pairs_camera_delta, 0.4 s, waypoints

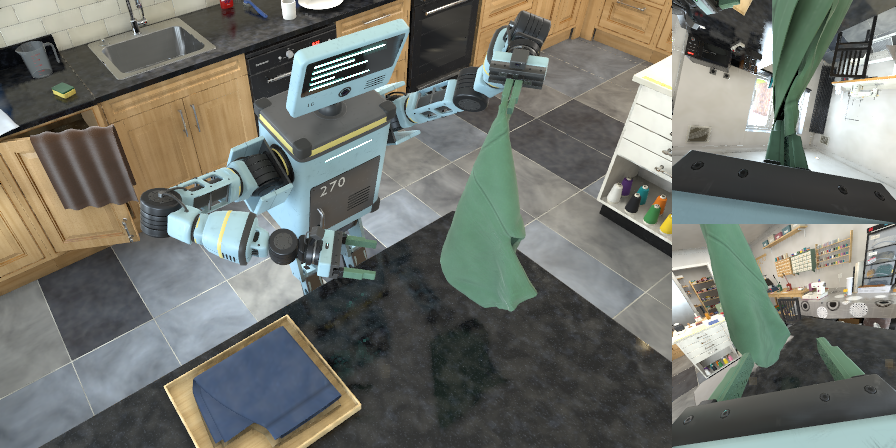R 82 83 1303, 99 14 2, -8 69 -72, 88. L 348 -239 1122, -34 86 -37, 92 23 -31, 3. Base. Camera 2229, -4 -72 -69

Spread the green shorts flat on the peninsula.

R: position x=+1 y=-1 z=+0 rotation rx=+0.0 ry=+0.0 rz=+0.0 | L: position x=+0 y=+0 z=+0 rotation rx=+0.0 ry=-0.1 rz=+0.0 grip=-3 | base forward=+0 left=+0 turn_left=+0.0
